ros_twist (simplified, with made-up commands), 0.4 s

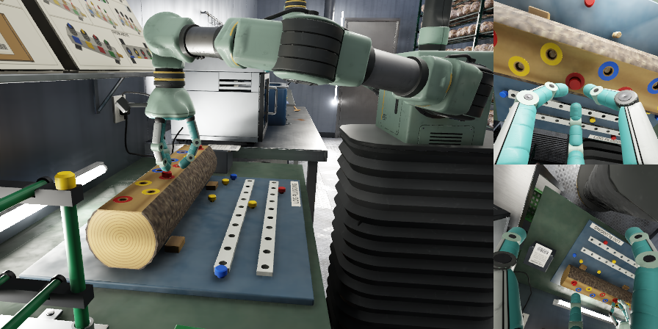R 362 -124 338, 0 0 -100, 0 100 0, 142, tips 0 -82 147, 71 41 147, -71 41 147. L 607 278 146, 0 1 -100, 72 -70 -1, 26, tips 0 21 146, 19 -10 146, -18 -10 147. Base. Camera 392 957 331, 9 -96 -26, -100 -10 2

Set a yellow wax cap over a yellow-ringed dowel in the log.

right_twist: {linear: {x: 0.000, y: 0.000, z: 0.000}, angular: {x: 0.00, y: 0.00, z: 0.00}}
right_gripper: {position: 0.142}
right_thumb: {thumb_x: 0.000, thumb_y: 0.000, thumb_z: 0.000}
right_index: {index_x: 0.000, index_y: 0.000, index_z: 0.000}
right_middle: {middle_x: 0.000, middle_y: 0.000, middle_z: 0.000}
left_twist: {linear: {x: -0.139, y: -0.091, z: -0.055}, angular: {x: 0.00, y: -0.01, z: 0.71}}
left_gripper: {position: 0.028}
left_thumb: {thumb_x: 0.000, thumb_y: 0.000, thumb_z: 0.000}
left_index: {index_x: 0.000, index_y: 0.000, index_z: 0.000}
left_middle: {middle_x: 0.000, middle_y: 0.000, middle_z: 0.000}
cmd_vel: {linear: {x: 0.000, y: 0.000}, angular: {z: 0.000}}
